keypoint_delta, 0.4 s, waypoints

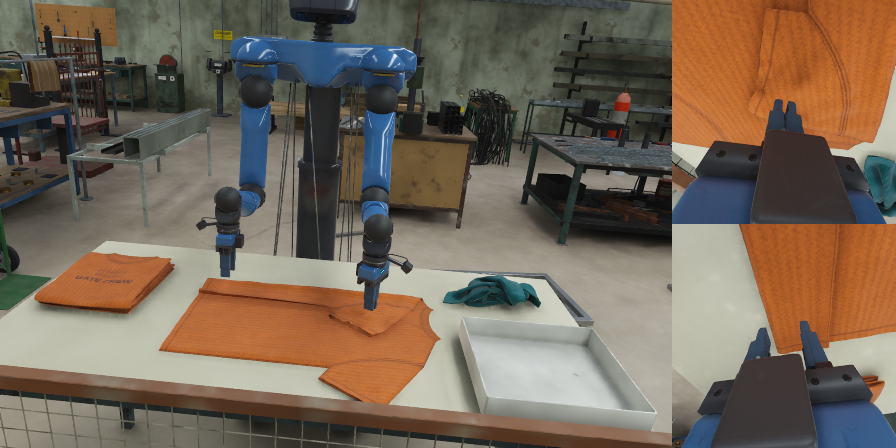R -289 678 1382, 0 100 -5, -7 -5 -100, 44. L 137 671 1203, -1 100 -2, 52 2 86, 6. Base. Camera 736, 2 35 94, 100 -6 0

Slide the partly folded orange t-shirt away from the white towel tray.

R504507503499501497499500497 L547501557501502511497499477 B500500500
